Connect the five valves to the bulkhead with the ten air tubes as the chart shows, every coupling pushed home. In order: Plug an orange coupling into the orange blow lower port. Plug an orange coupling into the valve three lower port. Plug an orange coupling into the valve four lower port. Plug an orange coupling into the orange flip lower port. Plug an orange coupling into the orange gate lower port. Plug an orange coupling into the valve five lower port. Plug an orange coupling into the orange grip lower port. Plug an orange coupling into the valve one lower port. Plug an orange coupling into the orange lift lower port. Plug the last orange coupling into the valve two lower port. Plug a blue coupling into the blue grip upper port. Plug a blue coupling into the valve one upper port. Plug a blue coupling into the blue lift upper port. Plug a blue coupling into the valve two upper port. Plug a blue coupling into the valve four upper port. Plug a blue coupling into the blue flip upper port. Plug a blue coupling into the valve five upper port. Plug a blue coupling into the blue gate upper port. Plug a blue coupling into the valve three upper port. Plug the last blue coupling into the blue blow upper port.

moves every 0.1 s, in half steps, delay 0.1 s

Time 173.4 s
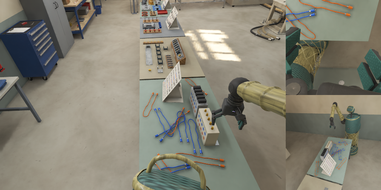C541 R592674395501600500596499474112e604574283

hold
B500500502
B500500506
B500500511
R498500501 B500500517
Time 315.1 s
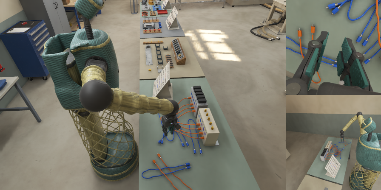C541 R526728425498600507593499538029e448589375

R465478406498482502500e491402560
R476484429498486502500e504428550
R486490451498490502500e506454536
R493496474e507476520
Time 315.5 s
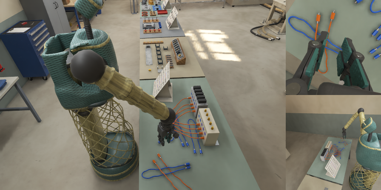C541 R519724407497600507587499549029e446574385

R496496492498498500500e505488510
Re504496504
hold
hold
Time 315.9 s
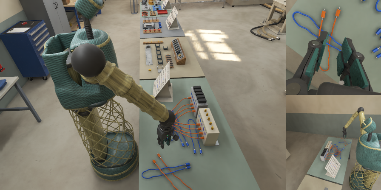C541 R518723405497600506586499550029e447572386

hold
R492520500e525494513
R486540499e551492525
R480564497498500498500e563506519
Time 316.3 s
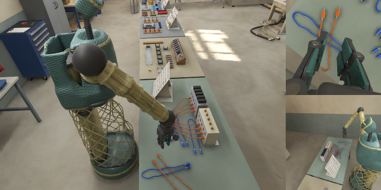C541 R517726405497600506586500550029e453571389

R476582495496498498500e570524511
R470592495496498498500e578534512
R470590495496500496500e587536520
R470586495494500496500e587540520
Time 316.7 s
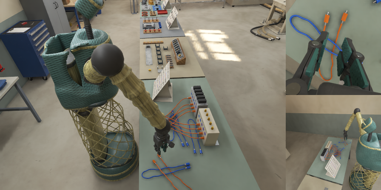C541 R512745404498600504586500551029e469578391

R472586497e578552510
R474584499496500498500e556564493
R478582495e527572471
R486574495e504574458
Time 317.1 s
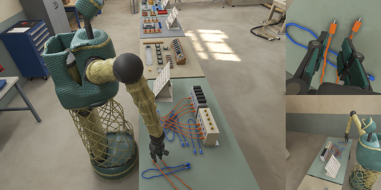C541 R507764403499600501586500551029e481592389

R494564498
R500542502498498498500
R500522502
R498506504
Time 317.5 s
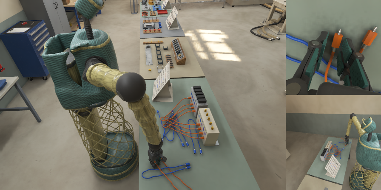C541 R506776402500600500585500552029e480603382

hold
R500502502
hold
hold
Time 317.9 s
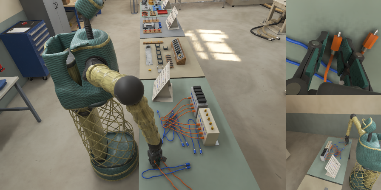C541 R506777403500600500585500552029e479604382

R500498498502502502500
R502498496504502502500
R506500494506502504500e533490526
R506500492508502504500e517496513
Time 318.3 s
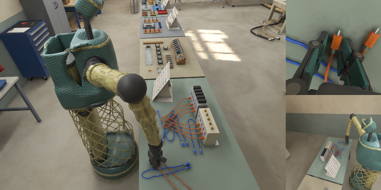C541 R506777402499600502586500551029e484602386

R504500494e494504494
R502502496504500502500e479510481
Re485510485
hold
